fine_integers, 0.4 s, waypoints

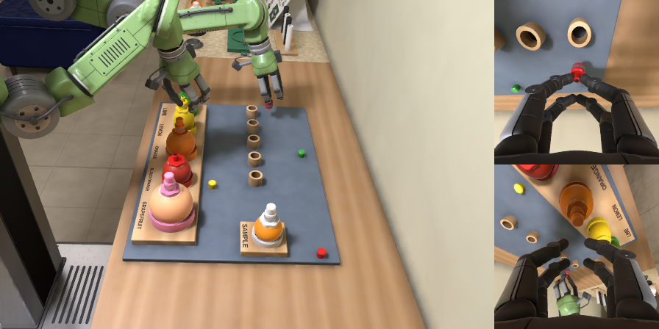R 438 46 1038, 20 26 -95, -77 64 1, 23, tips 19 -19 147, 18 20 146, -18 19 147, -18 -19 147. L 668 226 951, 34 -3 -94, 9 100 0, 7, tips 19 12 146, 18 -11 147, -18 -6 145, -18 6 146. Base. Camera 519 -843 1604, 6 76 -65, 100 -3 6
43765,4635,103835,-12109,25695,2155,2251,1856,-1900,14658,1842,1951,14623,-1842,1854,14654,-1842,-1879,14663,66835,22559,95118,1332,27852,-184,708,1855,1163,14630,1842,-1145,14681,-1842,-609,14546,-1842,586,14551,0,0,0

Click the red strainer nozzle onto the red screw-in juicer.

47271,-11586,103179,-8249,27527,1286,2246,1856,-1929,14652,1842,2029,14627,-1842,1811,14627,-1842,-1833,14637,56890,9696,98597,5239,27495,-937,0,1857,498,14370,1842,11,14198,-1842,170,14200,-1842,-195,14203,2,2,0
